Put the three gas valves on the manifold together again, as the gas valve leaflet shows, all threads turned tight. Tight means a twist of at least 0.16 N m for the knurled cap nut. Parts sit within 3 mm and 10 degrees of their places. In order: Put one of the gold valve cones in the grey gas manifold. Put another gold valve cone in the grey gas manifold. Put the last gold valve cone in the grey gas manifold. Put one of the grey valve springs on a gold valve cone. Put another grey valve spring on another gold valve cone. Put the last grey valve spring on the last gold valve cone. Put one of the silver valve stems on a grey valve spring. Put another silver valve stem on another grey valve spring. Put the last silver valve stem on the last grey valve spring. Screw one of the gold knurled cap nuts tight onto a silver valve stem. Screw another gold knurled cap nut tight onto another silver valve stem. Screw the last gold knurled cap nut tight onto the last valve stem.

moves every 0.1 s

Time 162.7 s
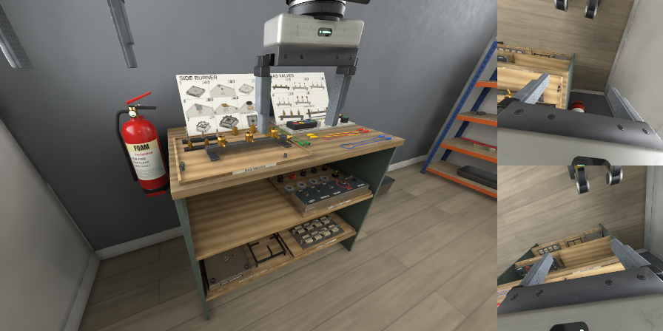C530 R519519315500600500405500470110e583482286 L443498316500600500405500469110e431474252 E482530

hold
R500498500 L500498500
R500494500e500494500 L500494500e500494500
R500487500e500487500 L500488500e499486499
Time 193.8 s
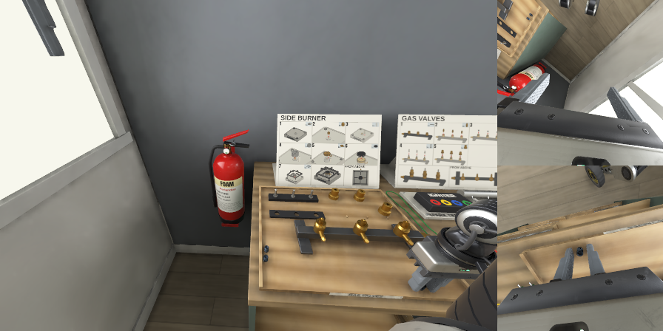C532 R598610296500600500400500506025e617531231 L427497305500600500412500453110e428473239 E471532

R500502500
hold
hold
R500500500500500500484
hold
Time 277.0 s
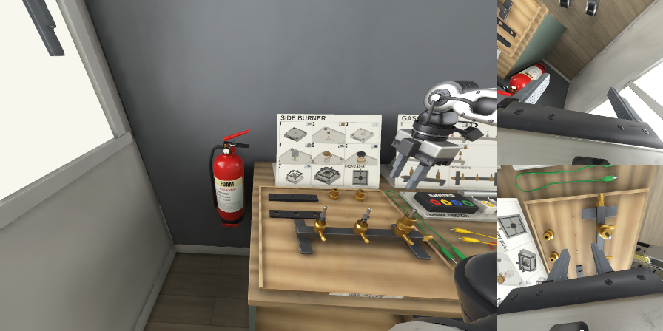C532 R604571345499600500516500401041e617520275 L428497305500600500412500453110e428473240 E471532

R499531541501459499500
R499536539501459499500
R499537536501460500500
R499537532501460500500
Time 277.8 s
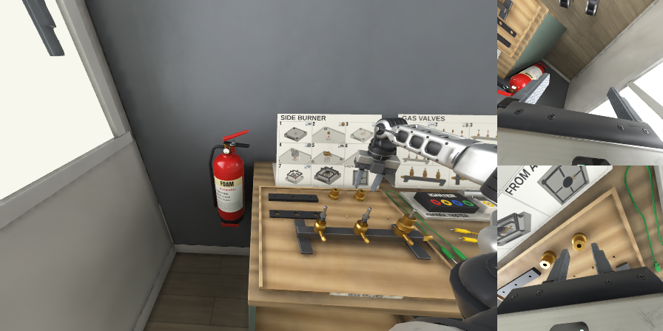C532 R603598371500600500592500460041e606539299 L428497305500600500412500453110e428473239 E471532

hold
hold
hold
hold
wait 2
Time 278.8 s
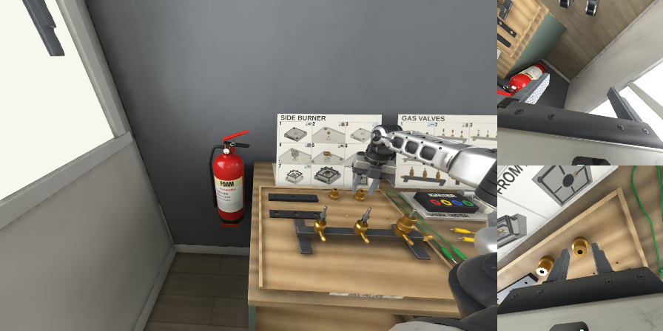C532 R603603371500600500592500461041e605540299 L428497305500600500412500453110e428473240 E471532

R500512500
R499507500
R499503500
R500501500
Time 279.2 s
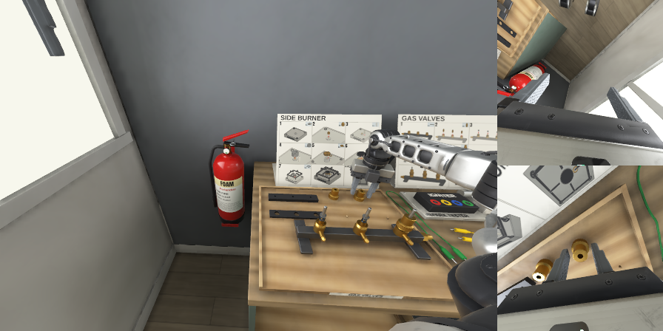C532 R603606371500600500592500460041e605541300 L428497305500600500412500453110e428473240 E471532

R500500500500500501478
hold
hold
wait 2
R501500500500500499495
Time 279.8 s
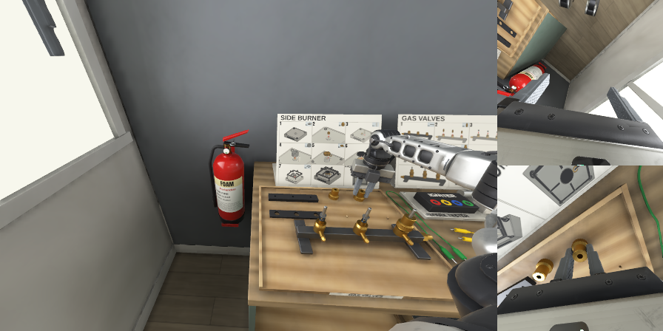C532 R603606371499600500592501461024e605541300 L428497305500600500412500453110e428473240 E471532

hold
R500500500
hold
R499499500500499500500
R499495500500493500500
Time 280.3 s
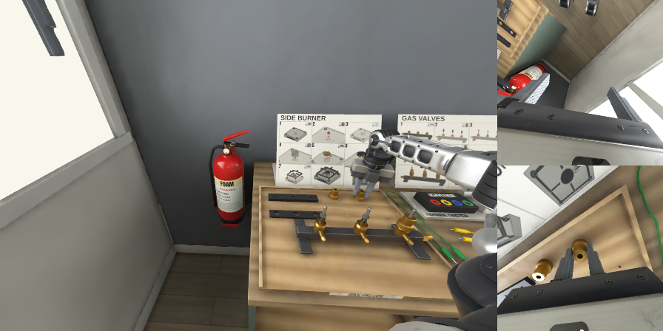C532 R603606371500600500593500462024e605541300 L428497305500600500412500453110e428473240 E471532

R499489499500485500500
R497482495500469501500
R494476490500454501500
R490472482500448500500
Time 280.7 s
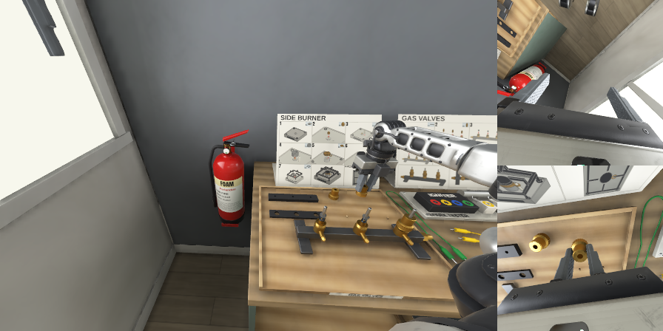C532 R601597368500600500599500516024e607537297 L428497305500600500412500453110e428473240 E471532

R486470476500447500500
R484470473500447500500
R483472470499446500500
R482475468499446500500e510484479
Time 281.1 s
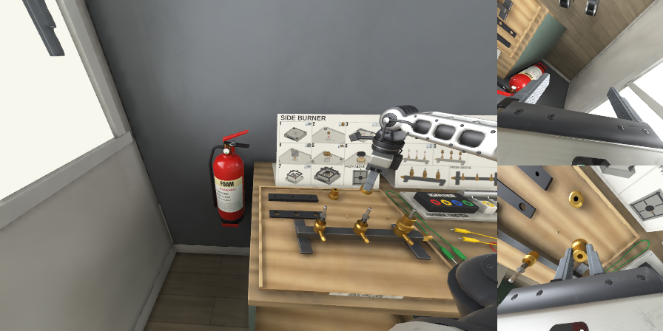C532 R594585356500600500556500583024e613528288 L428497305500600500412500453110e428473240 E471532

R481476468499447500500e509487478
R480478467499447501500e508489478
R480480467499446501500
R480481466499446500500
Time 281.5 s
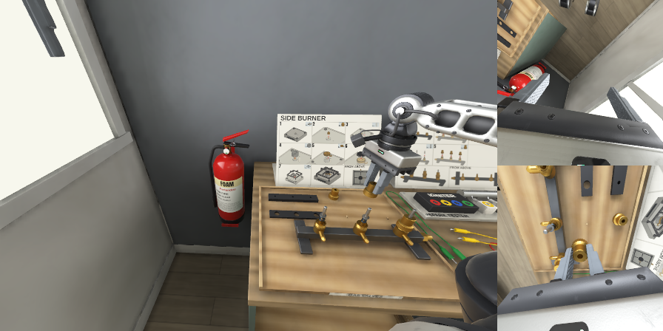C532 R585575341500600500477500597024e616523278 L427498305500600500412500453110e428473239 E471532

R480483467500447500500
R482489471500447500500
R486494476499447500500
R491500484499446500500
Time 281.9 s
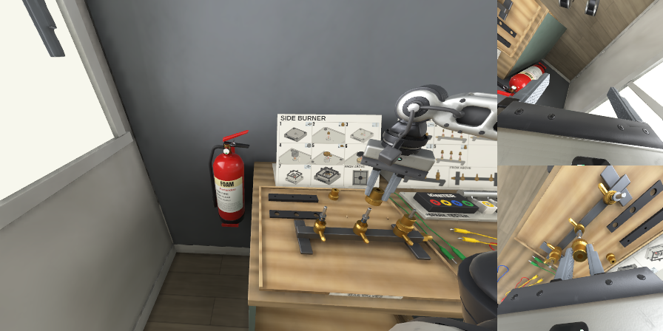C532 R578571329501600500413501550024e618519270 L428498305500600500412500453110e428473240 E471532

R494504492499450501500e502504496
R497504497499469500500e502505499
hold
R500500500500499500500
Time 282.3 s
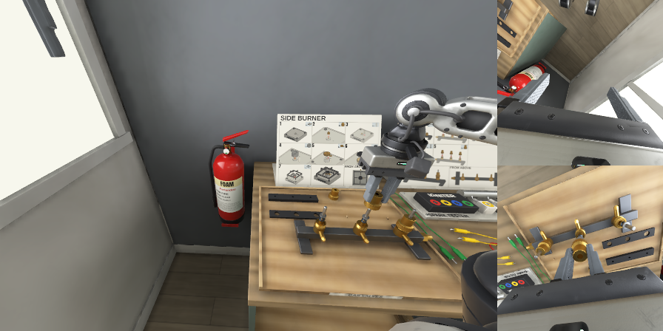C532 R577572328500600500401500514024e618520269 L428498305500600500412500453110e428473239 E471532

hold
hold
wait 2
R500506500
R500513500
